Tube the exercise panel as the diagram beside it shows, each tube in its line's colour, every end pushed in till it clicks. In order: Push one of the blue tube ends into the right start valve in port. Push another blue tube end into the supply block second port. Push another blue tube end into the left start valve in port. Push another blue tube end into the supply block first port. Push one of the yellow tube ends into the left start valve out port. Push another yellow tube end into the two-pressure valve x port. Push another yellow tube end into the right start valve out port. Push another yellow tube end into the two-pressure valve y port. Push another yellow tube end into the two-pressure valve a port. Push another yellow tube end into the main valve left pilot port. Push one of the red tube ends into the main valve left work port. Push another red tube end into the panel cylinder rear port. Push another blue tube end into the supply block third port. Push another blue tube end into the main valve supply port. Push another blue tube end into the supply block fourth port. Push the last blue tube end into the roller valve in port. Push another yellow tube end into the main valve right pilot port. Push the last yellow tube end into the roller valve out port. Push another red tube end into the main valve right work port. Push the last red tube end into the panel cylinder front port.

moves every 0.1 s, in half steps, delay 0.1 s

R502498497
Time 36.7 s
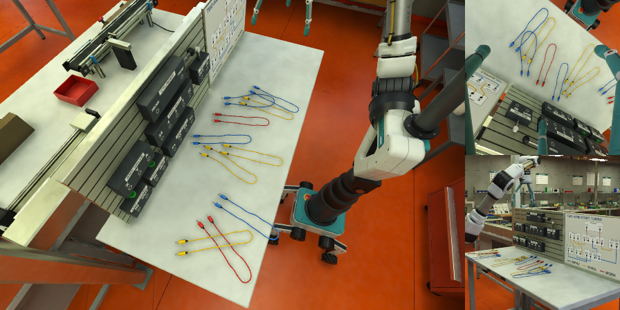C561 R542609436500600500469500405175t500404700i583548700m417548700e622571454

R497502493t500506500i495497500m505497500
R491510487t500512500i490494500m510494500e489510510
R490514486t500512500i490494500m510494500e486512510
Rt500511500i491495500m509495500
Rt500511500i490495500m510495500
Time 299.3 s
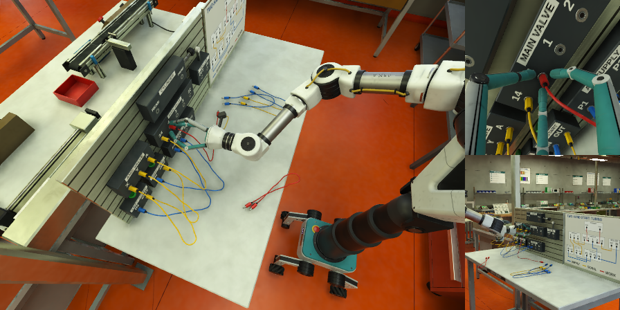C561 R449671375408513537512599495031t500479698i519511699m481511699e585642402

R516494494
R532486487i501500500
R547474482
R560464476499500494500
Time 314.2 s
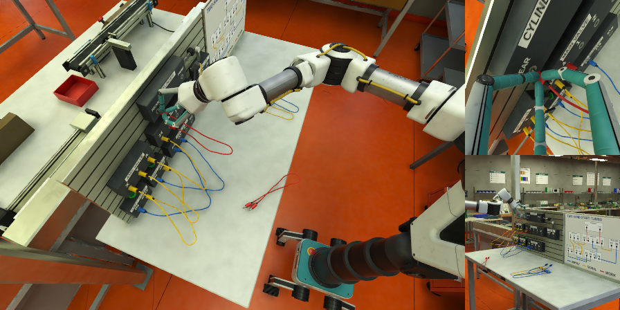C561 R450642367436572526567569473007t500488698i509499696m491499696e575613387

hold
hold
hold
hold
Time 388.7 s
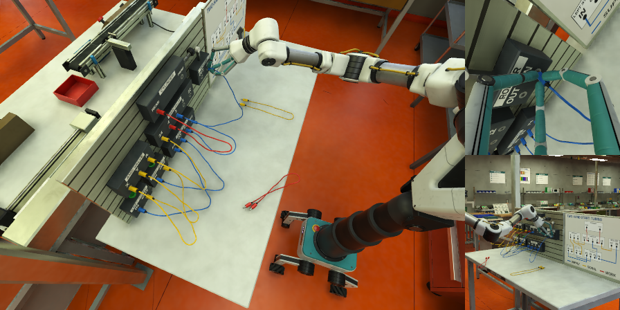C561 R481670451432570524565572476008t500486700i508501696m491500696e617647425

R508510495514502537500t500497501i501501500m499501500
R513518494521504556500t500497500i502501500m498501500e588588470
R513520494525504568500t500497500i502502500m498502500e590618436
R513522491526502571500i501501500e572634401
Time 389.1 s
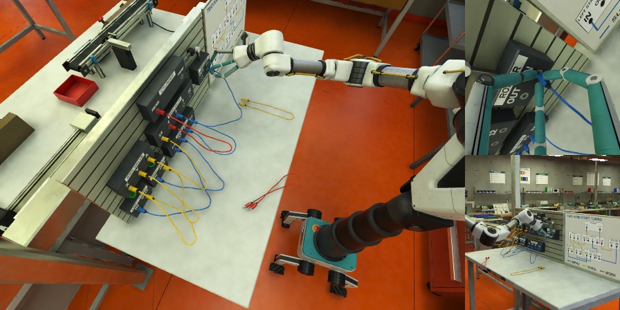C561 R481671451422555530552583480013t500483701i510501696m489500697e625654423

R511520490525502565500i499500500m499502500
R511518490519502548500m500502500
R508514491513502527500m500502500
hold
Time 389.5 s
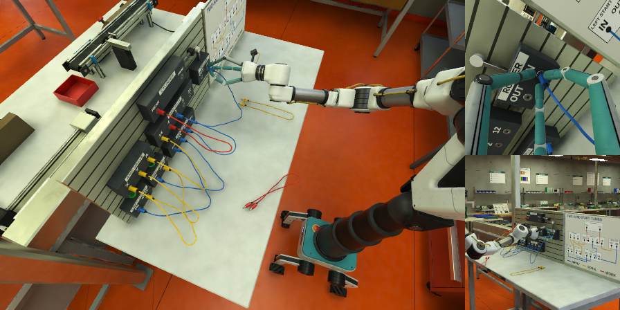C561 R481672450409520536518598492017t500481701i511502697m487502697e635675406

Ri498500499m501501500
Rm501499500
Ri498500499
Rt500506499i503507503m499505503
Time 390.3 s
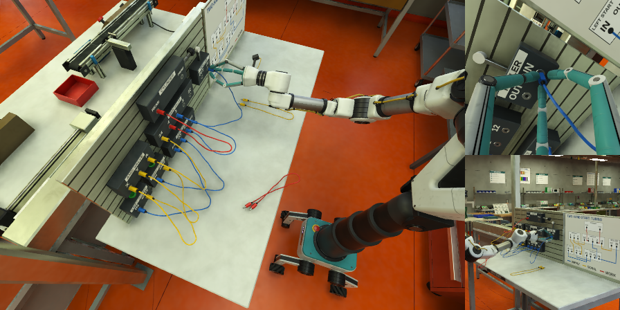C561 R482672450408513537512599495015t500488700i514508699m488507700e635679401

R498496499t500511496i487492496m512494495
R496496500t500516493i481489492m518490491
R492494502t500511496i490494496m513493495
R486494503t500511496i489493495m514491494
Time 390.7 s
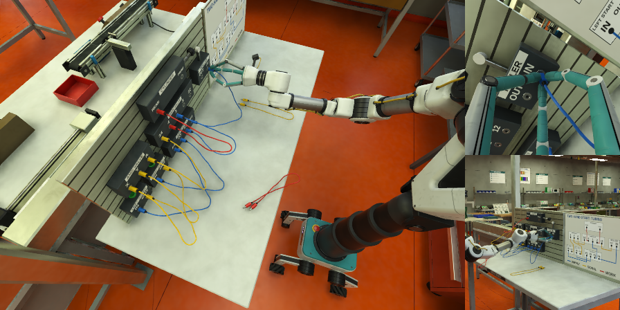C561 R481672450408513537512599495008t500491699i509506698m491506699e634679401

R480494506t500514495i485490493m518489492
R474496507t500516493i481488491m520486490
R473496509t500519492i477486489m524484488
R473498509t500521491i474484487m527481485
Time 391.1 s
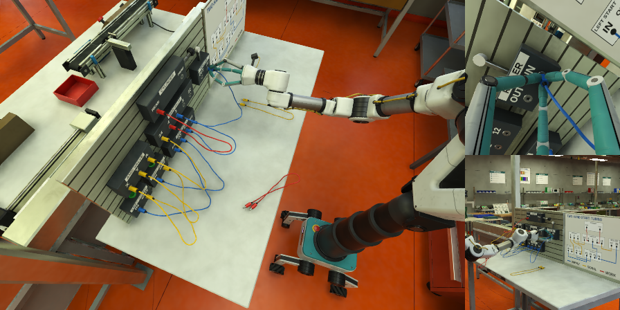C561 R480672451408513537512599495007t500493698i509506697m491506698e632678401

Rt500522491i474484487m528482486
Rt500522491m529482485
R492500502i474483487
R501500498
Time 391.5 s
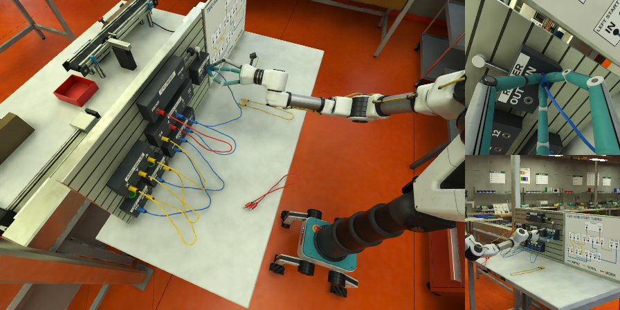C561 R479671451408513537512599495006t500494697i508507697m491507698e631677401

R507500497
R510500495
hold
R508500495
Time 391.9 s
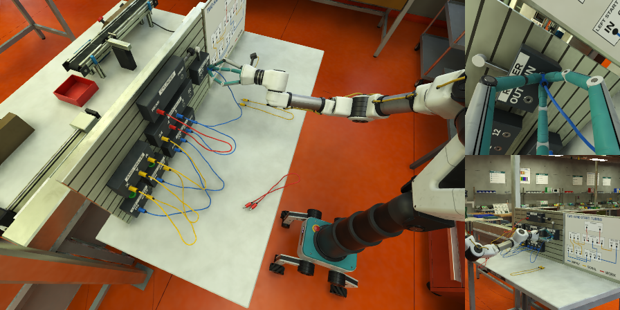C561 R479672451408513537512599495006t500493698i509506697m491506698e632678401

hold
hold
R502496497
hold
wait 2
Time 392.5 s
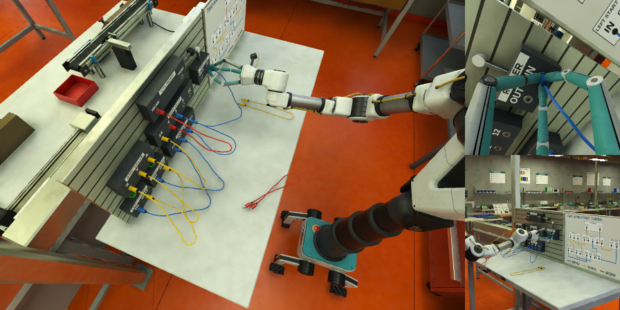C561 R480672451408513537512599495006t500493698i509506697m491506698e632678401

R502496497
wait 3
Rt500516493i481489491m520488490
Rt500505498i494497498m506496498
Rt500499500i501500500m499500500
Rt500499500i501500500m499500500
Rt500498500i501501500m499501500
Rt500498500i502501500m499501500
Rt500492500i506503500m494503500
Rt500488501i510505501m491504500
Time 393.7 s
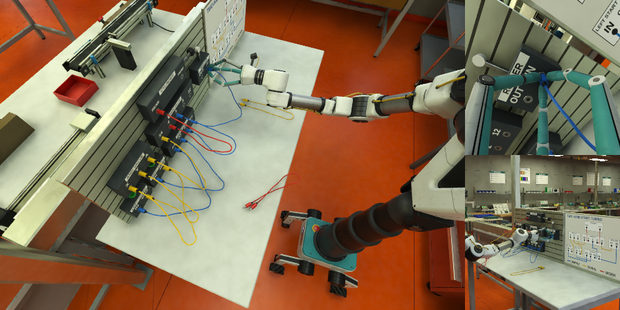C561 R480672451408513537512599495013t500489698i512508698m488508699e633678401

Rt500489501i507504501
Rt500494501i504502501m496502501
R505496496m498501501
R517492492
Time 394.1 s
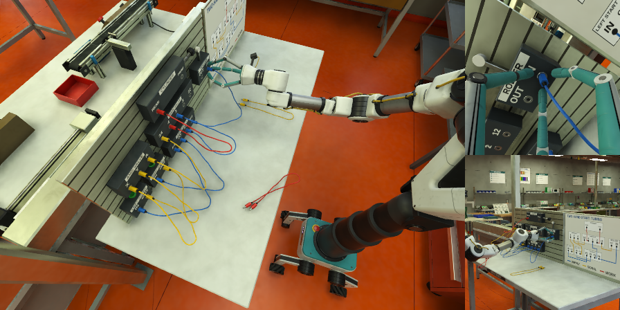C561 R480672451408513537512599495034t500477699i520512699m480512699e633678401

R535486486i501500500
R558478480499500497500t500499500
R577482473497498493500
R594520475492498479500e598466562
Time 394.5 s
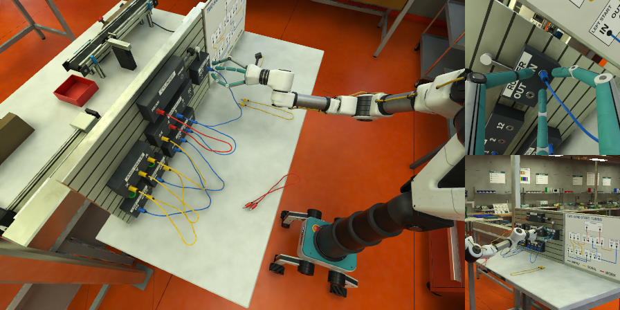C561 R486670449408514537513599494036t500476699i521512699m479512700e638678403

R604564481488496466500e605448576
R606598487486494455500e599432582
R604616490483492452500e586422581
R601620491483492449500e572418574
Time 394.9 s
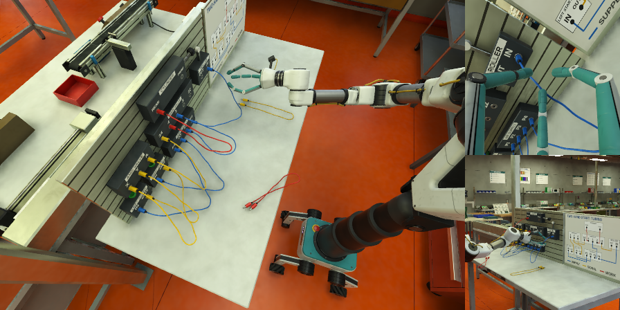C561 R503682446412534533531594488036t500475699i521512699m479512700e655671414

R598620491483494449500
R588606492484494454500
R573590494487496461500
R555568495490496470500
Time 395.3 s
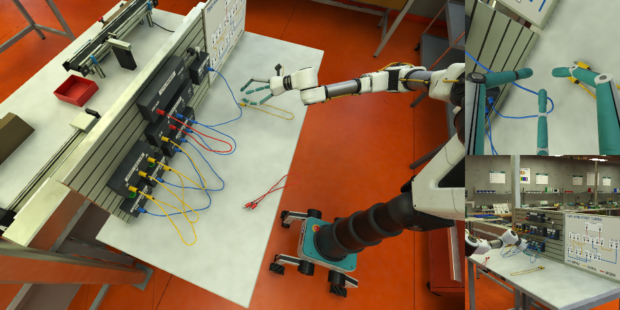C561 R520703444423559525556581481036t500475699i521512699m479512700e665659424

R539548494494498480500
R524524496496498488500
hold
R504500498499500497500
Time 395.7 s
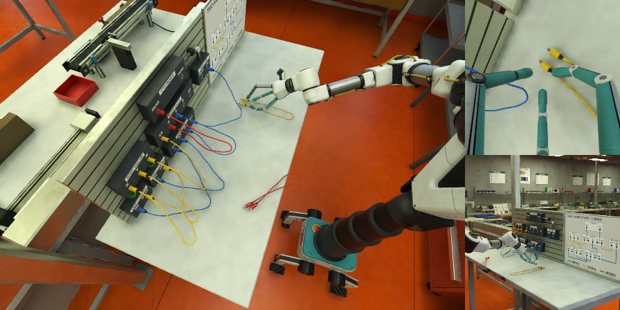C561 R527712443431569522565573479036t500475699i521512699m479512700e667653428

hold
R499496497
Rm500499500
R493502500t500504500i496498500m504497500
R481510507
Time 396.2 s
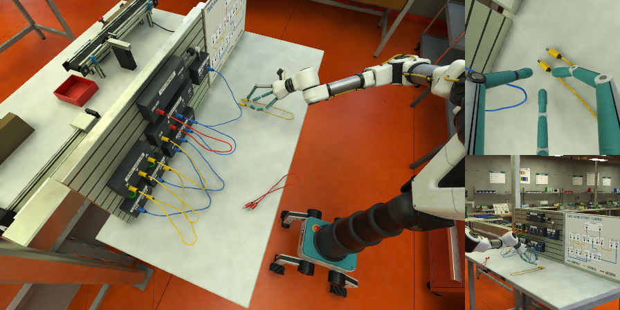C561 R527713444431569522566572479036t500475699i521512699m479512700e667653429

R468522513t500504500m504498500
R459528519t500501500m502499499
R459534519501500498500t500508498i490494497m511494496e459528483
R467532515t500502500i499499500m501500500
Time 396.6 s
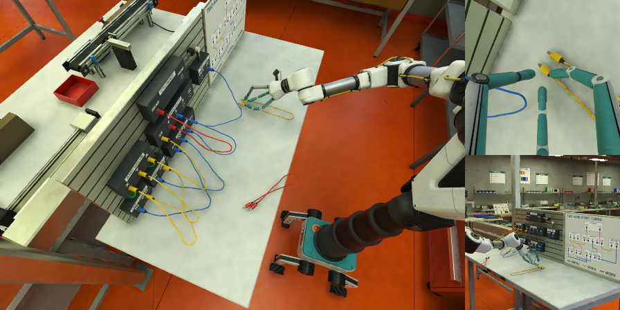C561 R522716446431569522566572479027t500480699i517510699m484509699e663655427

R479528508t500504499i495497499m506497499
R489522502t500497501i504502502m495503502
R498514499t500498501
hold
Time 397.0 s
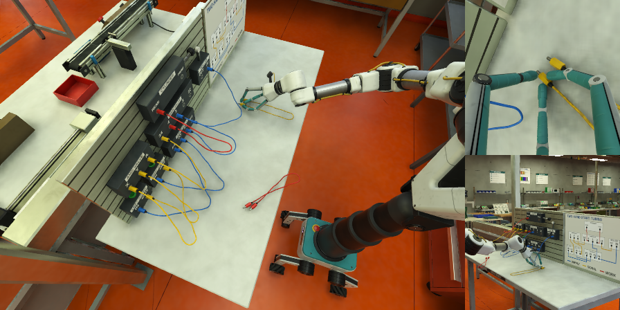C561 R517721448432570522566572479016t500484698i512507698m489506698e657659425

Ri502502501
R501500498m498502501
Ri502503501m497503501
hold
Rt500505500i484491495m516491495
Ri481490492m520489492
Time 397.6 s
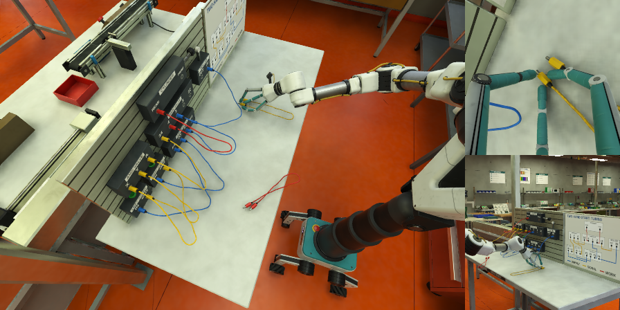C561 R517722448432569522566572479021t500482699i514507699m486507699e657659425

Rm517491492
Ri488500496m511500496
Ri487502496m512502496
Ri488502496
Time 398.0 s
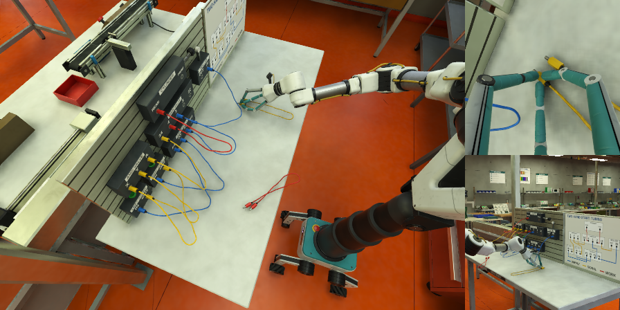C561 R517723448432570522566572479008t500487699i509501696m491501696e657660425

Ri488500496
hold
hold
hold
Ri482493491m519493491
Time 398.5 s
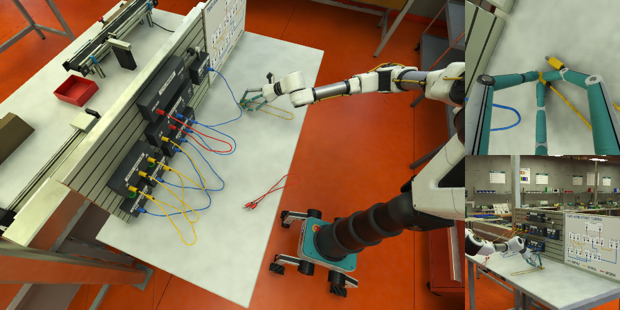C561 R517722448432570522566572479008t500487699i509502697m491502696e657660425

Ri480492491m520492491
hold
Ri480496492m519496492
Rt500502500
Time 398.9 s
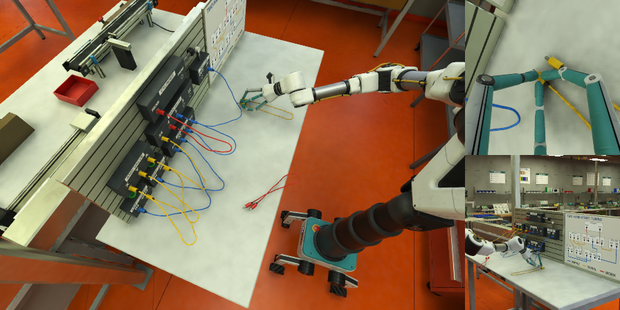C561 R517723448432570522566572479009t500486700i509498696m491499696e657660425

Rt500503500
Rt500504500
hold
hold
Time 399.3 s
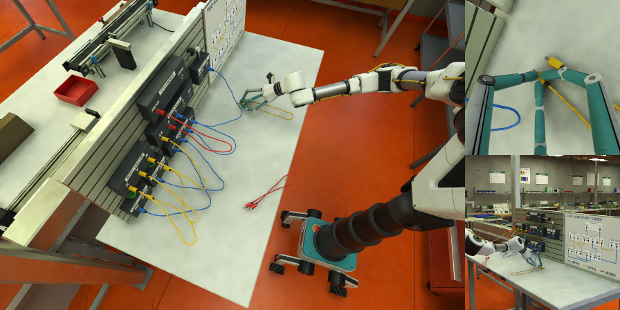C561 R517723448432570522566572479008t500487700i509499696m491499696e657660425

hold
R504482498
R508464495
R512434493
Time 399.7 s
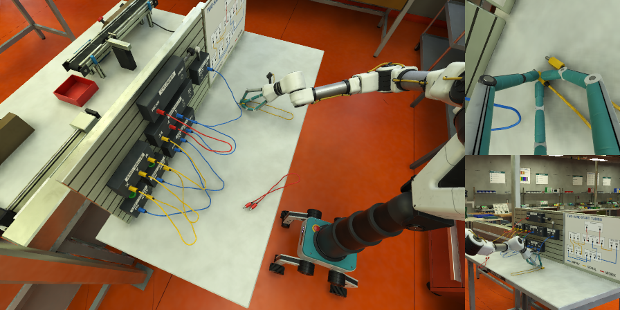C561 R517721448432570522566572479008t500487700i509499696m491499696e657659425

R513410487
R515382481e519448533
R514364474
R510356461500502500500
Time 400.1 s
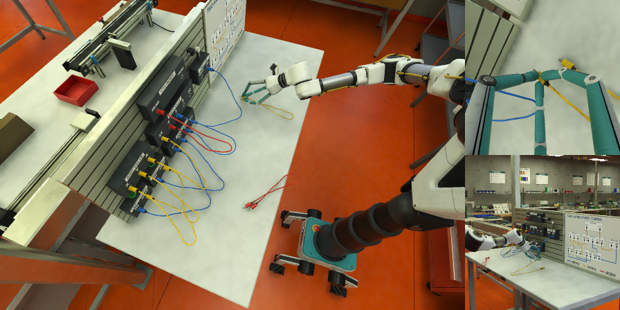C561 R519706447431569522566572479008t500487700i509499696m491499696e660653429

R504360446
R487386416500504500500
R471414389e436528485
R455442365500504500500e409558464
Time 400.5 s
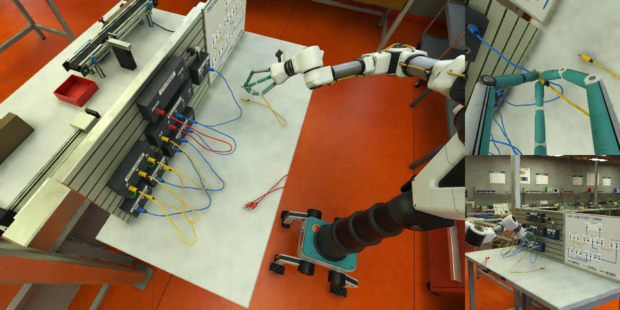C561 R519684437432569523566572478008t500487700i509499696m491499696e659646434

R447454360500504500500e394566451
R443460359500506500500
R436462367500506500500
R412464397
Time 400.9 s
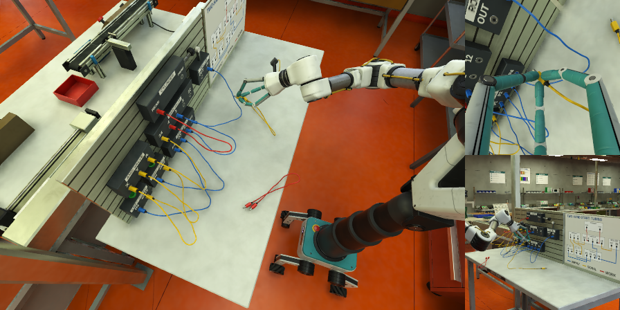C561 R510677414432569525565572476008t500487700i509499696m491499696e642656426

R385466434500504500500
R365470478e372490447
R360476508
R375484525
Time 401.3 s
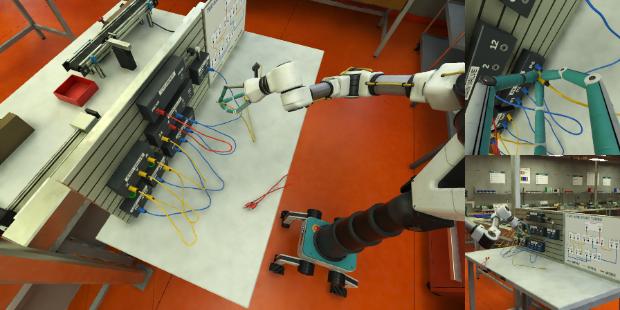C561 R490672404433570527565572474008t500487700i509499696m491499696e618659416

R398488530
R427492525
R450496518
R474498507
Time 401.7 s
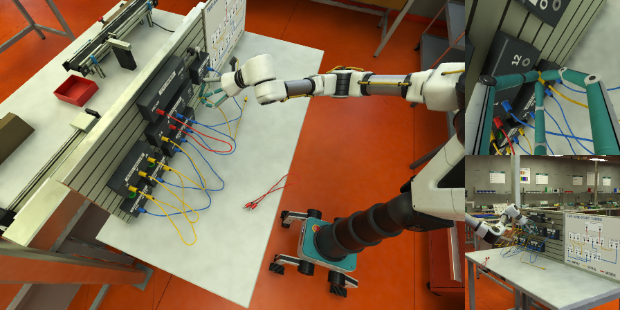C561 R473671409434570527565572474008t500487700i509499696m491499696e604654412

hold
hold
R501496498
hold
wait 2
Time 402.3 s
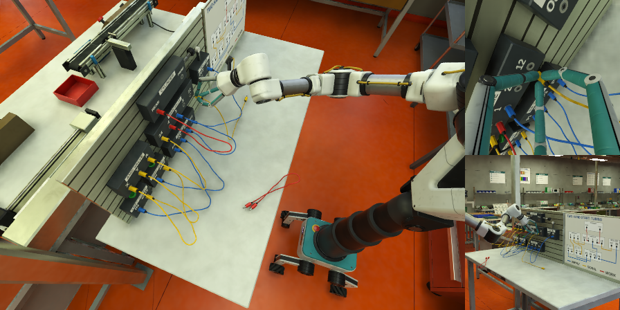C561 R470671410433569527564572474008t500487700i509499696m491499696e602653411

R497498498
R492500502501502498500
R486500503
R483498504
R485494502500500500500
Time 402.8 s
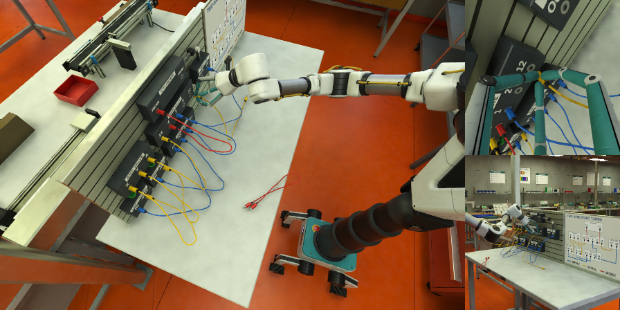C561 R469671411434570527565572474008t500487700i509499696m491499696e600652410

R486492503
R488494504
R486494503
R489496502
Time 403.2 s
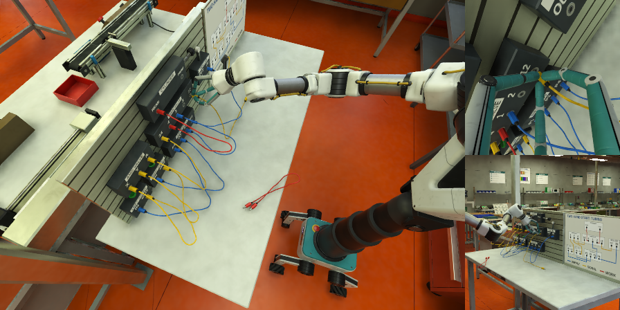C561 R467671412434570527565571474007t500488700i508500696m491500696e598651409

hold
hold
hold
R499498497501500506500t500499500i490497496m510497496
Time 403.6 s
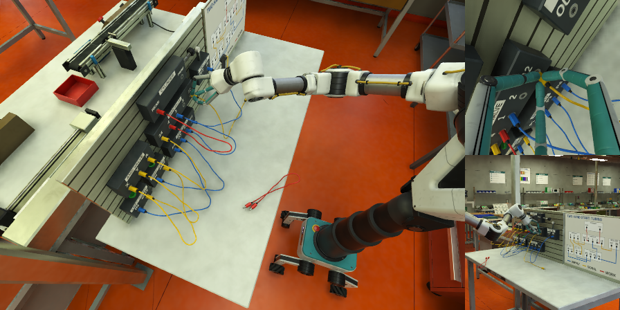C561 R466670412434570527565571474007t500489700i508501696m491501696e598651409

R502500497504500512500t500499500i500500501m500500501
R507506497511500528500i501500500m499500500
R511514498518500547500t500498500i501501500m498501500e577570499
R515520495524500563500t500498500i502501500m498501500
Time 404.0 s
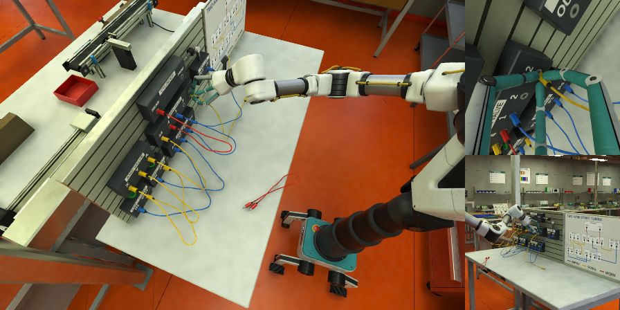C561 R465670412430565529561576476009t500488700i509501697m490501697e600653410

R516522494528500572500t500497500i502502500m498502500
R513520491527500569500i502501500m499503500
R511520490523498557500i500500499
R508516488517498537500i499499500m501503500
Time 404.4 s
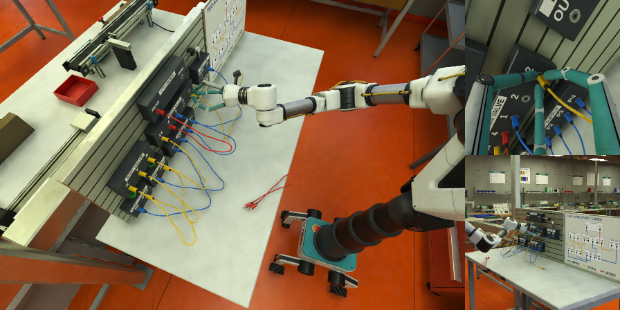C561 R466671413412531536528595488015t500485700i511503696m486501696e616668406

R505510492509498520500
hold
Ri498500500m501500500
Rm500499500
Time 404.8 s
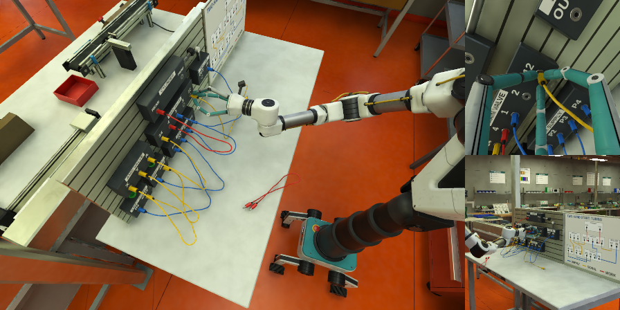C561 R467672412408514537513599495015t500484700i511502696m487504696e621675400

hold
Rt500506500i503507503m500503503
Ri504507503m505501503
R500496496t500507498i495500500m504501500
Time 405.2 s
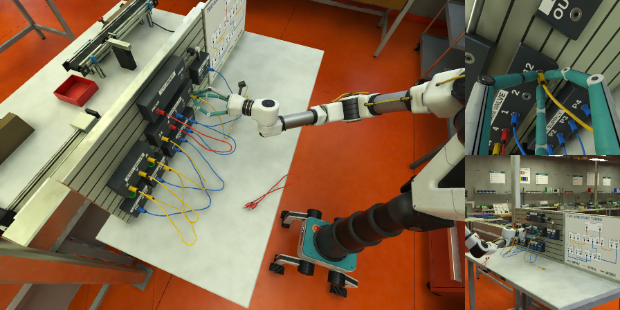C561 R467672412408514537513599495014t500488700i512506698m486506698e621675400

Rt500514494i481489493m515492494
R499496497t500518492i475486489m520489490
R498498499t500513494i484491493m515491493
R494496498t500513495i484490493m516490493
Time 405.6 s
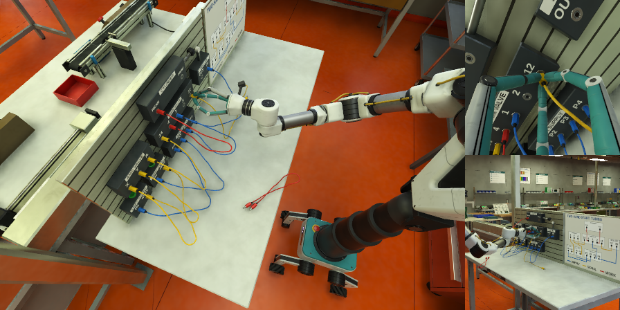C561 R466672412408514537512599495007t500492698i508505698m490506698e621675400

R489496502t500513495i483489492m517489492
R482494505t500515494i480488491m519488491
R476494508t500518493i477486489m522486489
R473496509t500520492i474484487m525484488
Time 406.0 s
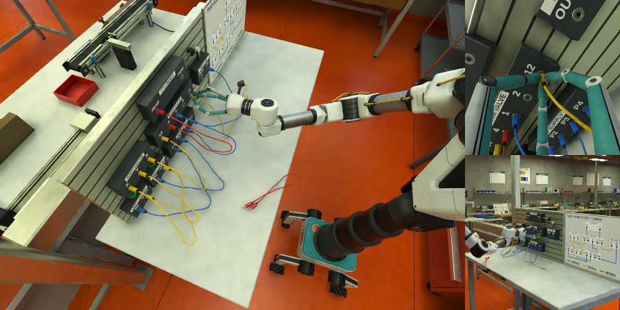C561 R465672412408514537513599495007t500492697i508505698m490506697e620675400

R470496510t500520491i472483485m526482486
hold
R477498507t500521491m526484487
R483498504
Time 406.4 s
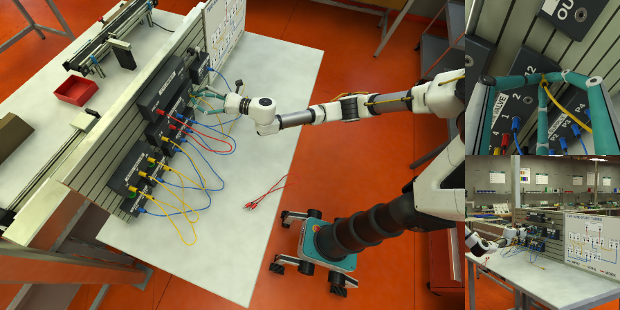C561 R464672413408514537513599495006t500493696i508506697m491506697e618674399

R496500500
R505500496
R508500495
R509500494
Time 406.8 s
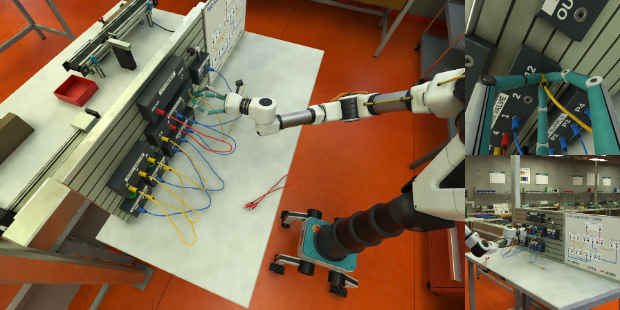C561 R464672413408514537513599495006t500493697i508505697m491506697e618674399

hold
hold
hold
R502496497
hold
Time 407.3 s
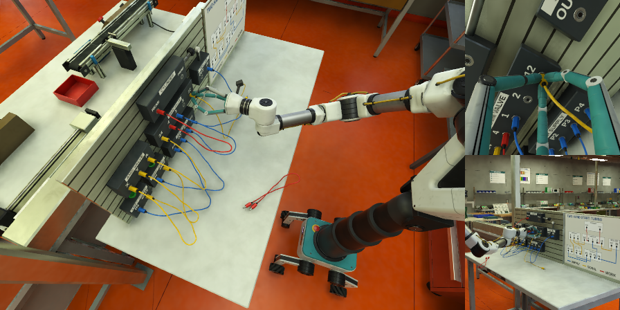C561 R464672413408514537512599495006t500493697i508505697m490506697e619674400

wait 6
Rt500515494i480488491m519489491
Rt500504499i494496498m506497498
Rt500499500i501500500m499500500
Rt500499500i501500500m499500500
Rt500499500i501501500m499501500
Rt500498500i501501500m498501500
Rt500492500i506504500m494503500
Rt500488501i509505500m492504501
